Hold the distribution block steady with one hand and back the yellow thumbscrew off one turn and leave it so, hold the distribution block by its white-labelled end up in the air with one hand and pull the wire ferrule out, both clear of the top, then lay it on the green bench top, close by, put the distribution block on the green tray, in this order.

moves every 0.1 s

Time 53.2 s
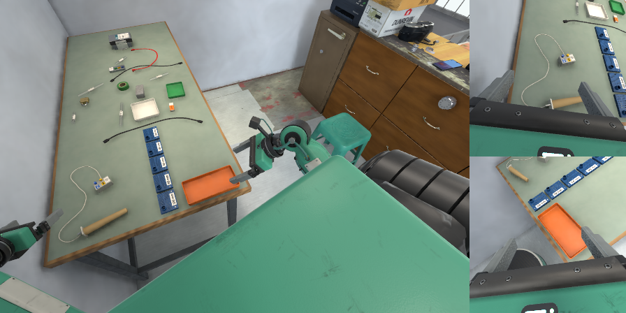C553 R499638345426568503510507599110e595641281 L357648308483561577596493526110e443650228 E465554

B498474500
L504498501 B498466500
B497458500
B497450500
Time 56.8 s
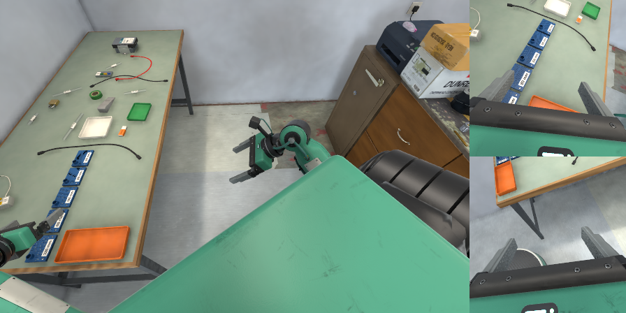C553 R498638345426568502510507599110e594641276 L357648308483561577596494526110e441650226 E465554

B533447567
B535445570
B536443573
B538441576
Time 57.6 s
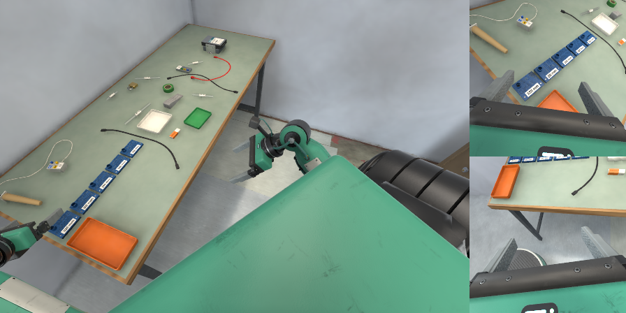C553 R498638345426567502510507599110e594641274 L356647308483561577596494526110e441650226 E465554

B542436583
B542436582
B542435583
B541435583
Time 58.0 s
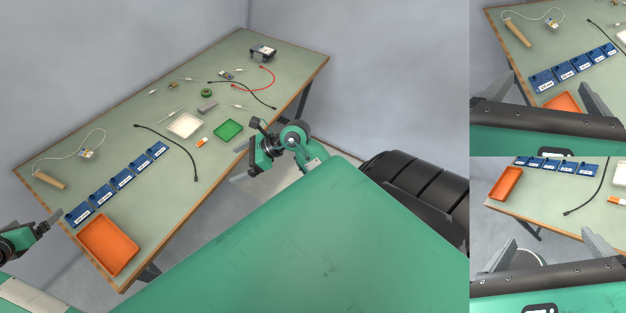C553 R498638344426567502510507599110e594641274 L356648308483561577596494526110e441650226 E465554

B541436581
B541437581
B540439579
B539439579
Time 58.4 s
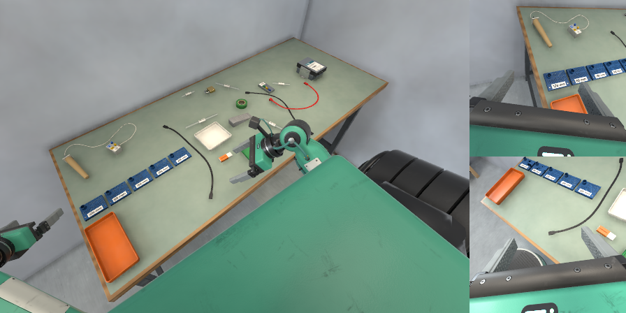C553 R498638344426567502509507599110e594641275 L356648308483561577596494526110e441650226 E465554

B538440576
B536443573
B535445570
B534447568
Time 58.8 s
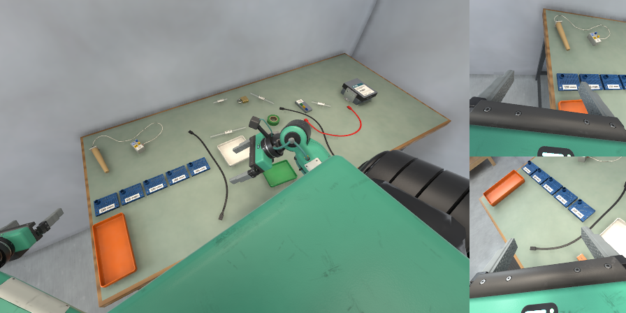C553 R498638344426567502509507599110e594641275 L356647308483561577596494526110e441650226 E465554

B532449566
B530452562
B528454558
B526457553
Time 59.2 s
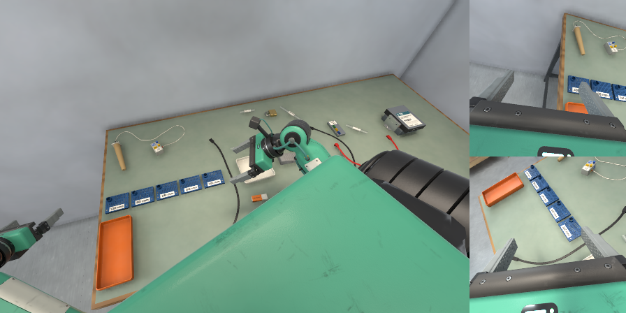C553 R498638344426567502510507599110e594641276 L357648308483561577596494526110e441650226 E465554

B524460549
B522464545
B519468541
B517471536
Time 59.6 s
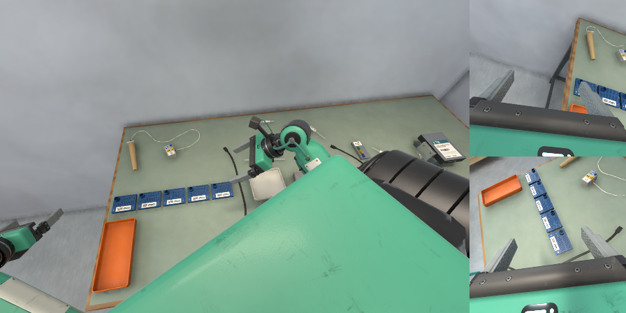C553 R498638344426568502509507599110e595640277 L357648308483561577596494527110e442650226 E465554

B515475531
B512480526
B509484521
B507487515
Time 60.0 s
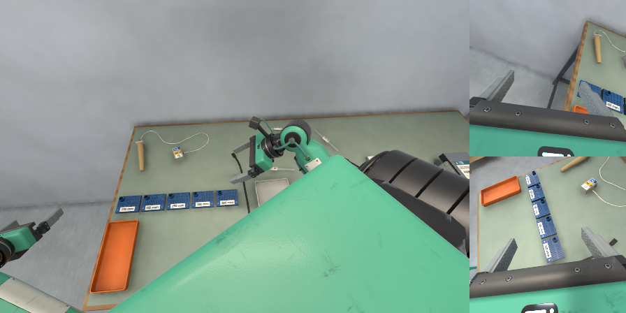C553 R498638344426567502510507599110e595640279 L357648308483561577596494527110e442650226 E465554

B505491510
B502496505
hold
hold
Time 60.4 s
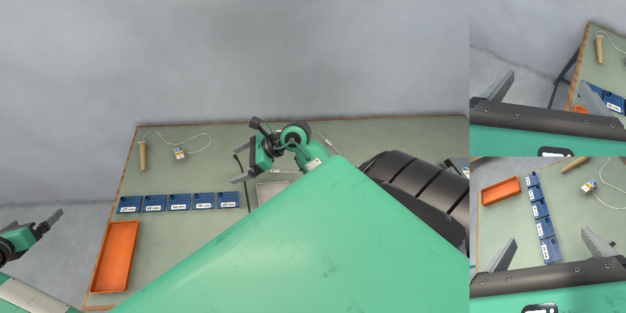C553 R498638344426567502510507599110e595640280 L357648308483561577596494527110e443650227 E465554

R498500501498502498500 L504499501499505506500
R497502506495504496500 L509498505497510513500
R496504509494505494500 L512498508496514519500
R495504509494506494500 L514497510496516522500
